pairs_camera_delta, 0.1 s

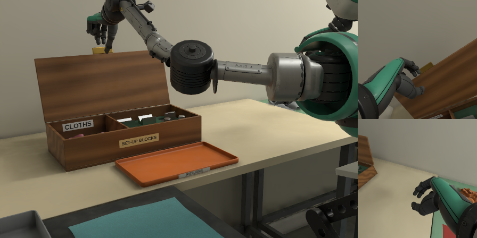R 460 -218 1460, -42 91 -2, -53 -22 82, 18, tips 15 31 124, 24 63 125, 6 63 125, -10 41 66, -21 39 60. L -236 -235 1266, -22 76 61, 48 63 -61, 36, tips 15 -21 124, 24 -72 125, 6 -72 125, -10 -40 66, -22 -39 60. Base. Camera 434, -1 -96 -27

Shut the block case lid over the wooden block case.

R: position x=+0 y=+0 z=+0 grip=+1 thumb thumb_x=+0 thumb_y=+0 thumb_z=+0 index index_x=+0 index_y=+1 index_z=+0 middle middle_x=+0 middle_y=+0 middle_z=+0 ring ring_x=+0 ring_y=+0 ring_z=+0 little little_x=+0 little_y=+0 little_z=-1 | L: position x=-2 y=-17 z=+28 rotation rx=+0.4 ry=-0.2 rz=+0.4 grip=-1 thumb thumb_x=+0 thumb_y=+0 thumb_z=+0 index index_x=+0 index_y=+0 index_z=+0 middle middle_x=+0 middle_y=+0 middle_z=+0 ring ring_x=+0 ring_y=+0 ring_z=+0 little little_x=+1 little_y=+0 little_z=-1 | base forward=+0 left=+0 turn_left=+0.0
